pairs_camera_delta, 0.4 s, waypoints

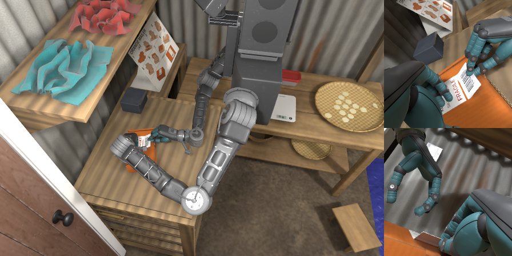R -201 56 1365, -84 34 43, -54 -64 -55, 0, tips 16 41 123, 18 52 125, 6 45 63, -10 43 55. L -262 100 1294, 1 60 80, 10 80 -59, 41, tips 15 -19 124, 21 -75 125, 4 -75 125, -13 -76 121. Base. Camera 1216, -2 -60 -80

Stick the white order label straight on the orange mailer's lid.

R: position x=+0 y=+0 z=+0 rotation rx=+0.0 ry=+0.0 rz=-0.1 thumb thumb_x=+3 thumb_y=+10 thumb_z=-4 index index_x=+1 index_y=-8 index_z=-3 middle middle_x=+0 middle_y=+0 middle_z=+0 ring ring_x=+0 ring_y=+0 ring_z=+0 | L: position x=-7 y=-36 z=+58 rotation rx=+0.0 ry=-0.2 rz=-0.3 grip=-1 thumb thumb_x=+0 thumb_y=+0 thumb_z=+0 index index_x=+0 index_y=+0 index_z=+0 middle middle_x=+0 middle_y=+0 middle_z=+0 ring ring_x=+0 ring_y=+0 ring_z=+0 | base forward=+0 left=+0 turn_left=+0.0
